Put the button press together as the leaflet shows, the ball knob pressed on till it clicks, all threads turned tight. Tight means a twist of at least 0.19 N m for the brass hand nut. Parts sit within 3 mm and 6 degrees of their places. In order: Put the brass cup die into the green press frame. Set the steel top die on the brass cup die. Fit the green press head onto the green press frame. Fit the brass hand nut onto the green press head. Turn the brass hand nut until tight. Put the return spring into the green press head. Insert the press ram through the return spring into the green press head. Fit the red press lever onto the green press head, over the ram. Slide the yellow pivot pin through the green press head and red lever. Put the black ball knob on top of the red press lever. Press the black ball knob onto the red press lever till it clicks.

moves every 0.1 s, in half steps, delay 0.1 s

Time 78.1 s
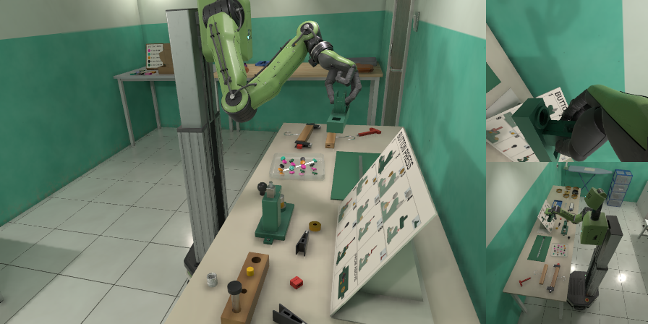C524 R560561477477576440592497461022t516528624i525565626m506565625r490543555e489566503

B504500461
B503500468
R499490506 B503500475
R501490506 B502500482
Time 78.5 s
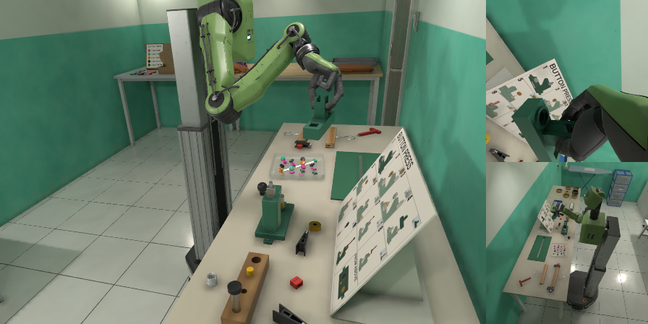C524 R546561468470576443587497451022t516528624i525565626m506565625r490543555e480566502

R503490506 B502500489
B501500495
B501500492
B501500480
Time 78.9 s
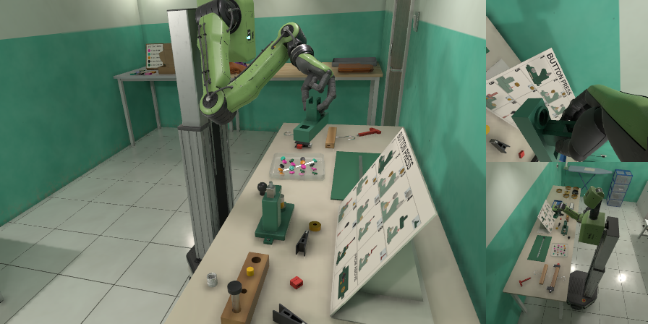C524 R543561466469577444586497448022t516528624i525565626m506565625r490543555e478566501

B502500463
B503500449
R494492503 B504500437
B505500430
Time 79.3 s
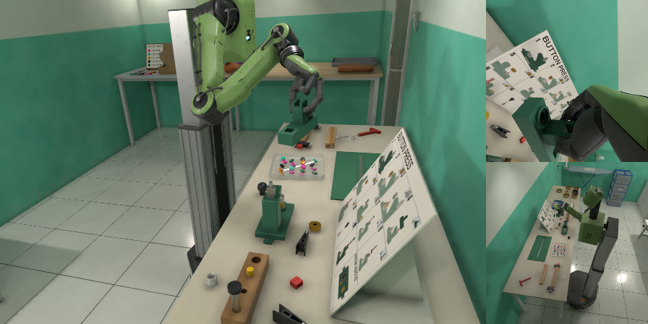C524 R528561459463577448579497439022t516528624i525565626m506565625r490543555e465566502

B505500425
B505500424
B504500426
B504500433
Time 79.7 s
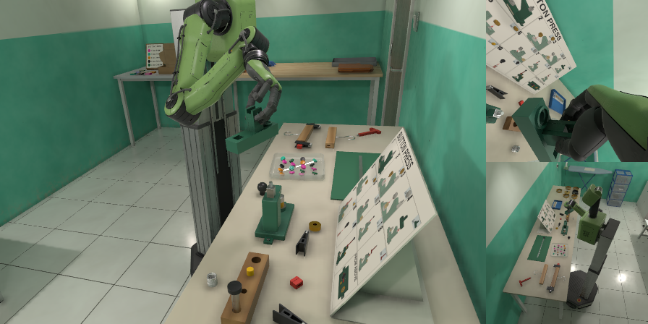C524 R496561451452576457564497424022t516528624i525565626m506565625r490543555e444566506

B504500443
B503500456
B502500470
B501500486
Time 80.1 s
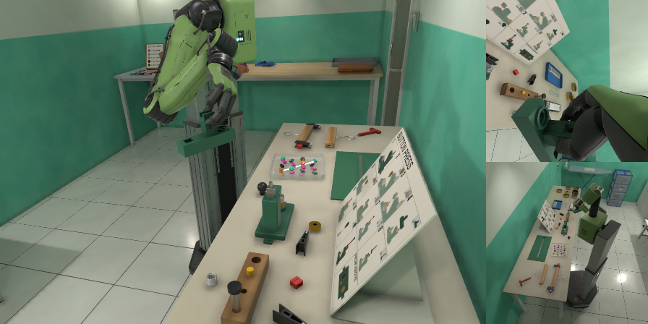C524 R473561449446576465552497414022t515528624i525565626m506565625r490543555e431566511

R505490506
hold
hold
hold
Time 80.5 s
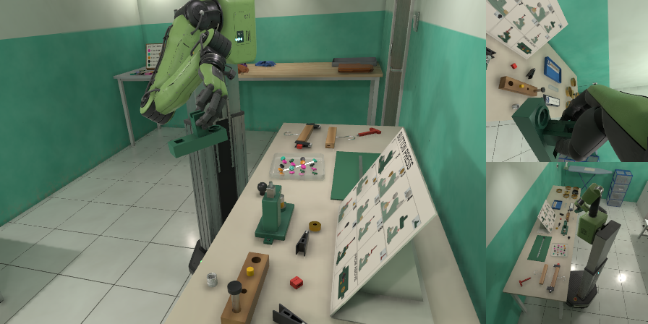C524 R471561449446577465551497414022t515528624i525565626m506565625r490543555e431566511

hold
R511500505502496502500
R527510505506488503500
R547522509511478505500
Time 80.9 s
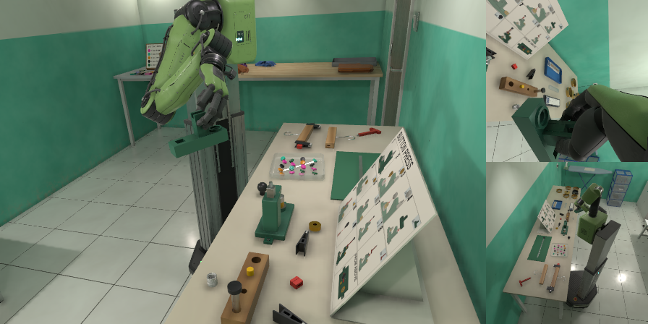C524 R473562449446577465553498415022t515528624i525565626m506565625r490543555e434568511

R564528514513472507500
R572530519513466507500
R579528522511464507500
R581522526511464505500
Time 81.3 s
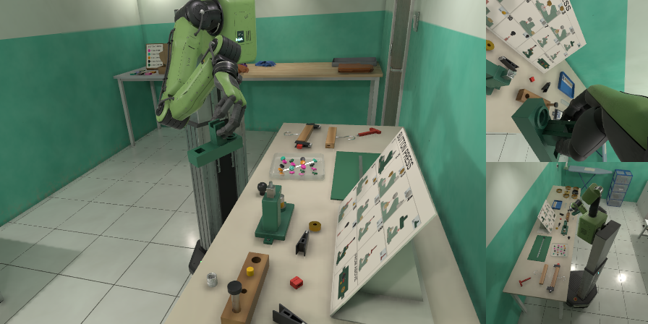C524 R486569451450578461569508428022t515528624i525565626m506565625r490543555e447575516

R585516527509464505500
R587508527507462505500
R587504529504462504500
R590502533502462504500
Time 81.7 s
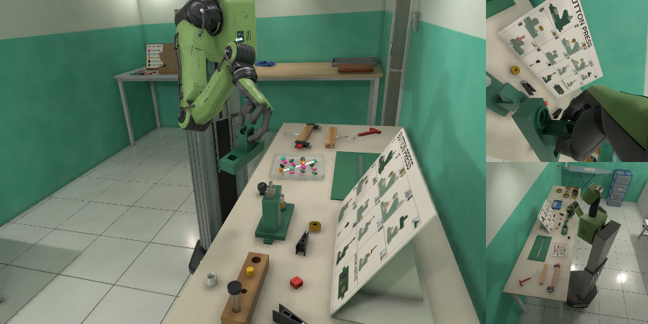C524 R503574455459579454585515450022t515528624i525565626m506565625r490543555e463580522

R584506534502462502500
R565518525500472502500
R542532518500482500500
R517536510
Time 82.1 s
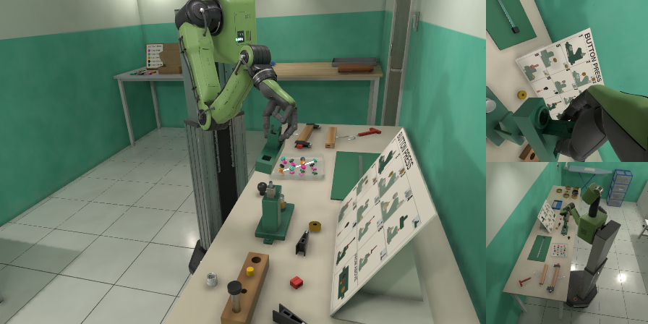C524 R519579460470579447594517471022t515528624i525565626m506565625r490543555e473582530

R503528506500498500500
R496512504
hold
hold
